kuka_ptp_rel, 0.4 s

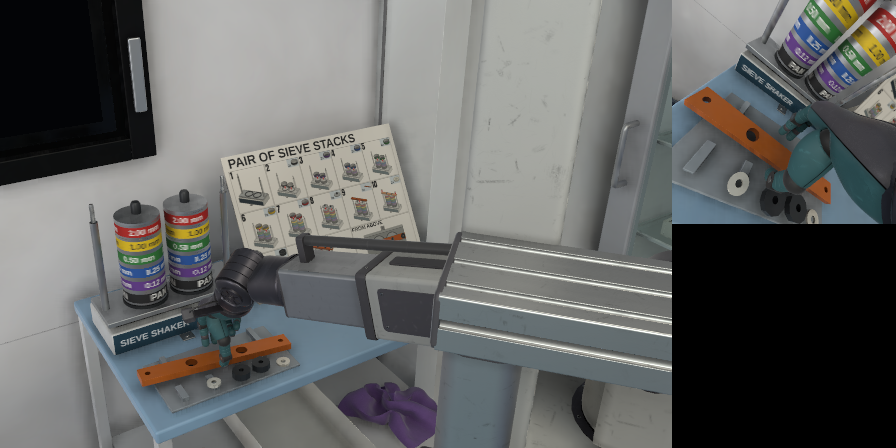R joints -75 77 118 -24 -46 41, 272 651 39, 0 -1 -100, 70 71 0, 54, tips 15 13 122, 24 82 123, 6 82 123, -9 32 79, -18 32 70. Torso joints 679. Base. Camera -677 154 814, 86 26 -45, 30 -96 2

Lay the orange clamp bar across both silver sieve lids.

PTP_REL {A1 0.16, A2 -1.16, A3 3.5, A4 0.33, A5 1.32, A6 0.00}
GRIP(54.3)
